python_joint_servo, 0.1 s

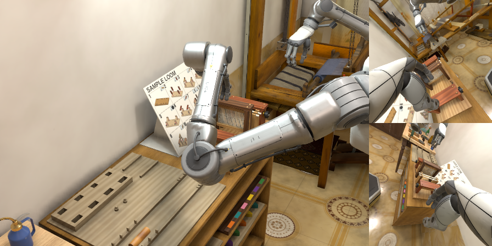R joints 51 55 -26 96 99 -87 -40, 648 -267 1004, 0 0 -100, 12 99 0, 33, tips 15 26 135, 26 75 136, 7 75 136, -11 43 71. L joints 32 53 -5 126 89 -93 -8, 536 258 1029, -2 -3 -100, -40 91 -2, 54, tips 13 -16 134, 26 -86 135, 7 -86 135, -11 -43 71. Torso joints 709. Base. Camera -425 1068 1678, 71 -49 -51, -58 -82 -2
right.servo_j([0.882, 0.958, -0.454, 1.678, 1.721, -1.524, -0.693])
right.gripper.move(0.033)
right.move_thumb(0.015, 0.026, 0.135)
right.move_index(0.026, 0.075, 0.136)
right.move_middle(0.007, 0.075, 0.136)
right.move_ring(-0.011, 0.043, 0.071)
left.servo_j([0.565, 0.924, -0.079, 2.192, 1.561, -1.628, -0.146])
left.gripper.move(0.054)
left.move_thumb(0.013, -0.016, 0.134)
left.move_index(0.026, -0.086, 0.135)
left.move_middle(0.007, -0.086, 0.135)
left.move_ring(-0.011, -0.043, 0.071)
torso.move(0.709)
base.move(0.000, 0.000, 0.000)

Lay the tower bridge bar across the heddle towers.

right.servo_j([0.883, 0.957, -0.455, 1.676, 1.720, -1.524, -0.694])
right.move_middle(0.006, 0.075, 0.136)
right.move_ring(-0.011, 0.044, 0.071)
left.servo_j([0.552, 0.943, -0.057, 2.193, 1.590, -1.637, -0.154])
left.move_index(0.026, -0.085, 0.135)
left.move_middle(0.007, -0.085, 0.135)
